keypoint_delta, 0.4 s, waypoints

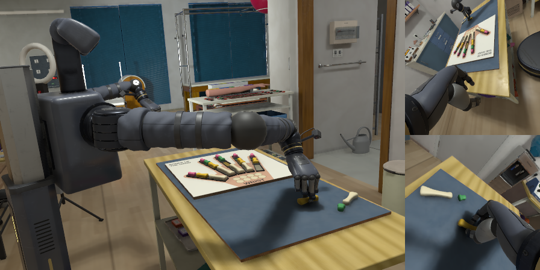R 289 433 915, 0 100 0, 26 0 -97, 5, tips 15 30 124, 16 56 126, 6 43 73, -10 40 65, -21 39 59. L -278 301 1583, 0 100 0, -79 0 61, 20, tips 15 -23 125, 15 -71 126, 7 -44 74, -10 -41 66, -21 -39 60. Base. Camera 463, -2 23 97, 100 8 0

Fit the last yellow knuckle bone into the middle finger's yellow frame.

R484462529497499495499499506t502512496i502489496m500500495r500500496l502500496 L499500500504501497496501503t500500500i499499500m500500500r500499499l500500500 B500500500
